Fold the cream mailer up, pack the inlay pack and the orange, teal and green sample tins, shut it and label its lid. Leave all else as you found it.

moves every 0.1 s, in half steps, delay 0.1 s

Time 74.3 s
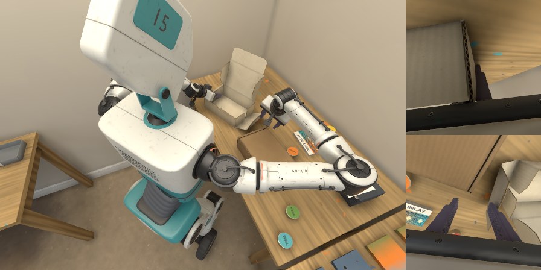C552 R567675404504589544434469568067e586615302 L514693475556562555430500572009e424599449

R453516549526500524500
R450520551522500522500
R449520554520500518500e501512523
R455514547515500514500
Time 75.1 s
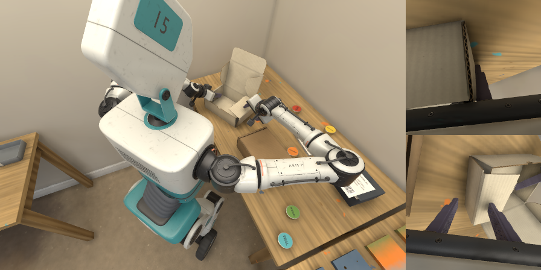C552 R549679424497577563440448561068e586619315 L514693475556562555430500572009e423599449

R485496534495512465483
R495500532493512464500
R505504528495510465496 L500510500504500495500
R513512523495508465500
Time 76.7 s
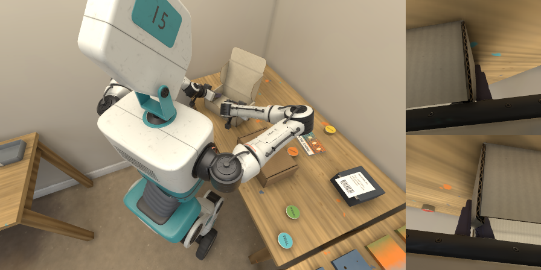C552 R555690435555562555429499571008e572620354 L514694475555562555429500571009e424599449

hold
hold
hold
R510522501501504497506
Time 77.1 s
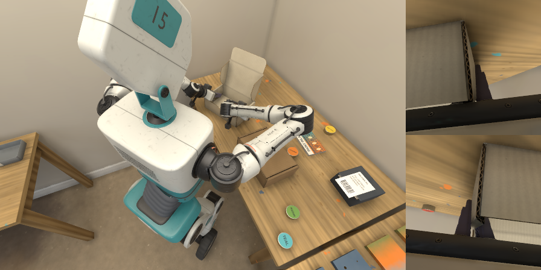C552 R555690435555562555429500571008e572620354 L514693475555562555429500571009e424599449

R509532503504504495500
R509542506506504494500
R507548507506504494506
R505542504
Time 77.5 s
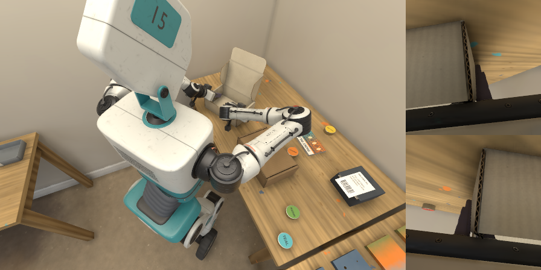C552 R555692436557559557430499571010e571622355 L514693475555562555429500571009e424599449

hold
R506532506503502493506
R506532506
R506532506504504495500
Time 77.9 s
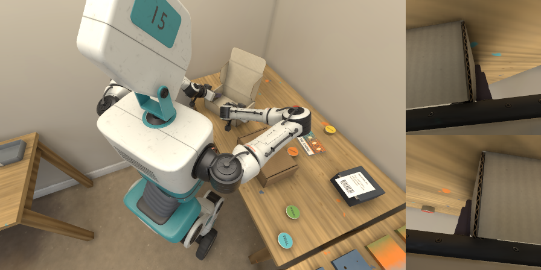C552 R555693436557560556429500571010e571622355 L514693475555562556429500571009e424599449

hold
R502504503500500500500 L502506503500500500500
hold
hold
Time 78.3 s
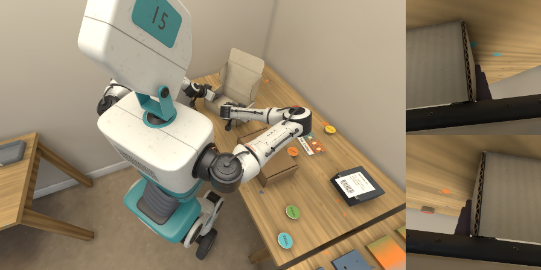C552 R555693436556561556429500571010e572622355 L514694475555562555429500571009e424599449

hold
R501502502500500500500 L501502502
hold
hold
hold
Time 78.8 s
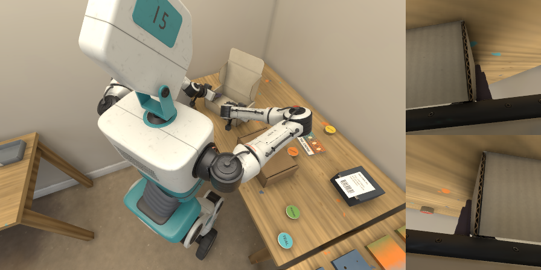C552 R555693436555562556429500570009e572622355 L514694476555562555429500571009e424599449

R500500500500500500500 L500500500
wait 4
R501500502500500500521 L501500502500500500522
hold
R500500500
hold
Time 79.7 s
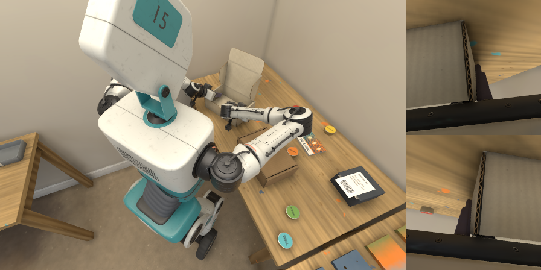C552 R555693436555562556429500570009e572622355 L514693476555562555429500571031e424599449

hold
hold
hold
hold
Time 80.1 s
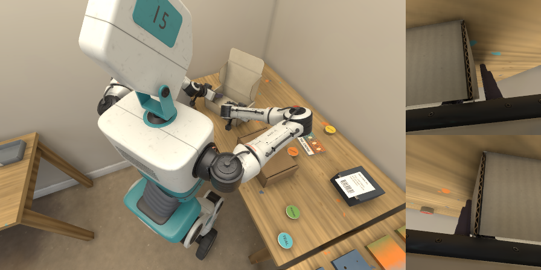C552 R555693436555562556429500570030e572622355 L514693476555563555429500571031e424598449

hold
L500502500
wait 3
R491488490495498503530 L491478487500502500528e473498503
R480472477490498509538 L478454471495500503537e453486502
R468444466482500517500 L467434465489498512500e445460494
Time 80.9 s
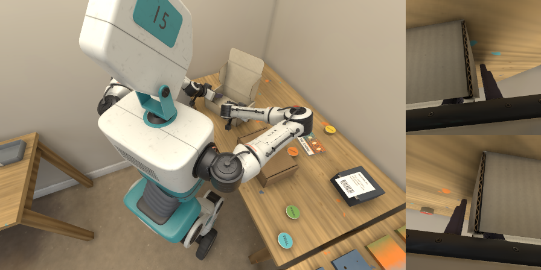C552 R554691434553565554428500570030e573619353 L512690474555564554430500571031e419597450

R463428455477502523537 L455428463480498521525e441446484
R480434441482514527500 L438434472473500528500e428454483
R502450428491530526507 L423444487468500531497e422478488
R526468417497546524500 L408458504463500535497e421510498
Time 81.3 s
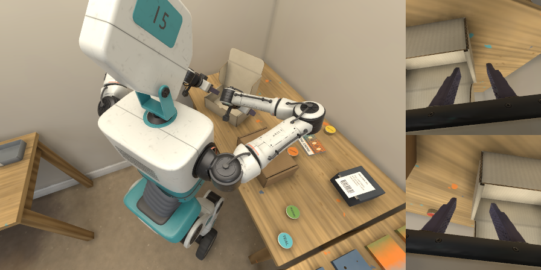C552 R548677423544580542434497575083e576610346 L500675467542580543429499570062e403588447

R545480409501558523507 L394472518462500537497e432518500
R558486408506564523500 L396480522465500533497
R566488412506566523506 L416482518470500527497
R576492420506566523500 L448490513482500517497
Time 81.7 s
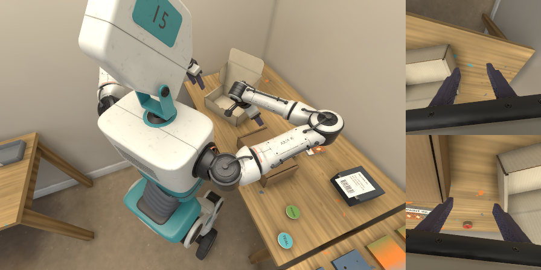C552 R558673403543587525473486595096e583610330 L479669470520596519429501571055e392591446

R587494429505564521507e520504412 L480498506494500509497
R600496437505564521500e511504420 L497500502499498503497
R607500447505564521506e508512430
R607508459505562521500e503510447 L501500502500500500497
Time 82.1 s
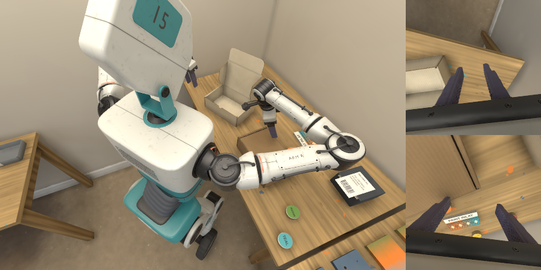C552 R579671388535593509525481595109e586613312 L475668471515598514429501570039e392591446

R604514471505562518500 L500502500501500502497
R595518484505562518500
R584522492507562522500 L500498500500500500497
R578528501509562520500
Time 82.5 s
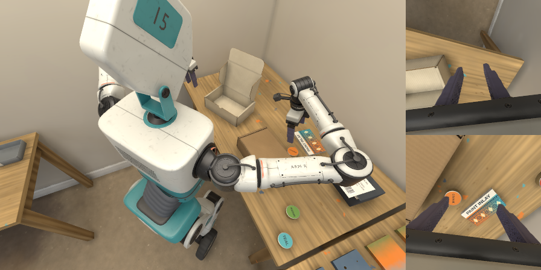C552 R601675383521598499569486571109e586615308 L475668471514598515429500571046e392591446

R575532507509562520500
R570532511506558520500 L500502500500500500497
R561530512507550517500
R537520509506530508500 L498500501500500500497
